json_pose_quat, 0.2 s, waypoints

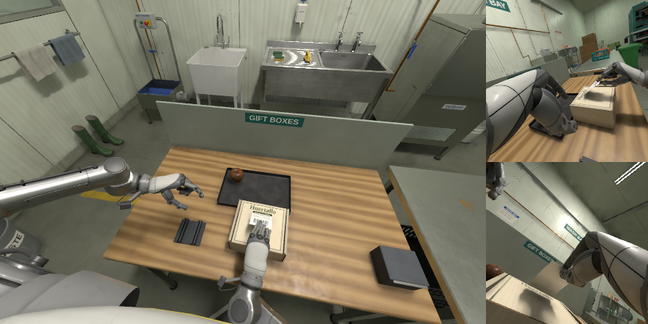R 413 32 166, 93 -6 -36, 36 -2 93, 0, tips 17 43 133, 18 54 135, 7 49 68, -11 47 60. L 424 279 207, -2 -57 -82, -62 65 -43, 35, tips 13 -15 134, 16 -86 136, 7 -47 81, -11 -44 72. Camera 130 22 779, 66 16 -73, 24 -97 0
{"right": {"position": [0.413, 0.032, 0.166], "rotation": [0.413, 0.601, 0.564, 0.388], "gripper": 0.000, "thumb": [0.017, 0.043, 0.133], "index": [0.018, 0.054, 0.135], "middle": [0.007, 0.049, 0.068], "ring": [-0.011, 0.047, 0.060]}, "left": {"position": [0.424, 0.279, 0.207], "rotation": [0.105, 0.312, -0.903, 0.277], "gripper": 0.035, "thumb": [0.013, -0.015, 0.134], "index": [0.016, -0.086, 0.136], "middle": [0.007, -0.047, 0.081], "ring": [-0.011, -0.044, 0.072]}}

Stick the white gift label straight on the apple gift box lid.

{"right": {"position": [0.409, 0.032, 0.156], "rotation": [0.412, 0.602, 0.563, 0.388], "thumb": [0.017, 0.053, 0.129], "index": [0.021, 0.043, 0.130], "middle": [0.007, 0.048, 0.068]}, "left": {"rotation": [0.105, 0.312, -0.903, 0.276], "thumb": [0.013, -0.016, 0.134], "index": [0.016, -0.086, 0.135]}}
